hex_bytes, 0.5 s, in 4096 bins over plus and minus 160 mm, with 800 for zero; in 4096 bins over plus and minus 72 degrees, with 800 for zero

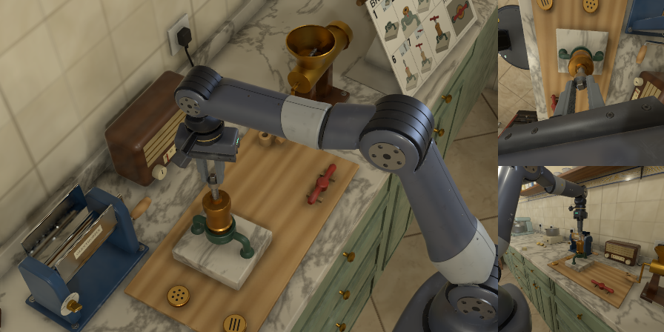R -123 1023 832, 0 100 -1, -98 0 18, 20. Base. Camera 1296, -4 77 64, 100 5 0

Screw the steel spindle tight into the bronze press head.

8008007FD8018007F6FFF800800800
